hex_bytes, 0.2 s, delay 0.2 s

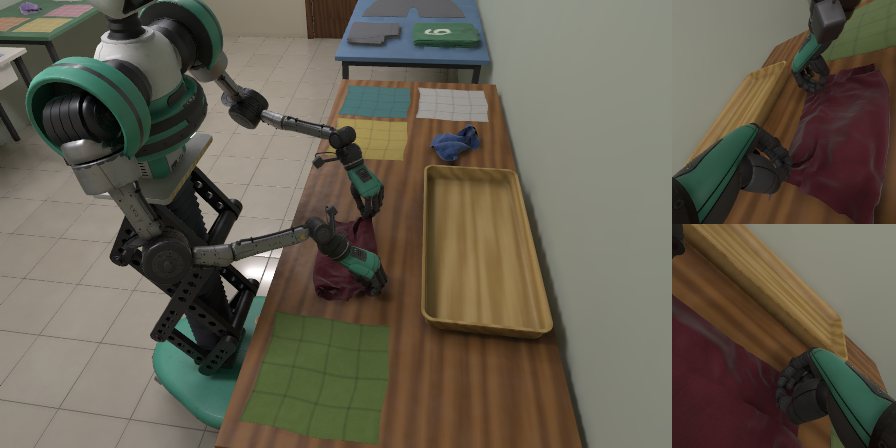R 47 887 775, 3 100 0, 100 -3 -9, 4, tips 17 44 119, 21 60 123, 4 66 124, -12 67 122, -28 69 109. L 50 833 990, 0 100 0, -64 0 77, 0, tips 14 -47 122, 21 -55 125, 4 -56 125, -13 -51 122, -28 -53 110. Base. Camera 1680, -2 66 75, 100 3 0

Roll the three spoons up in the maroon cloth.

7FD7EE807800800800DEC7F47668307FE85E81280082F80D8008248007FE824801800800800800800800FFF800800800800800800800800800800800800800800800800800800
